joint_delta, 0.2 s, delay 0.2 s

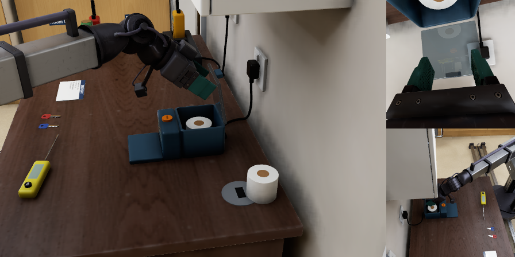R joints -34 148 117 -33 -51 45, 740 372 159, 76 1 -65, -1 100 0, 65. Torso joints 538. Camera 585 -468 564, 13 84 -52, 99 -16 -1

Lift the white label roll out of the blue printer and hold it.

R513513513513503482500
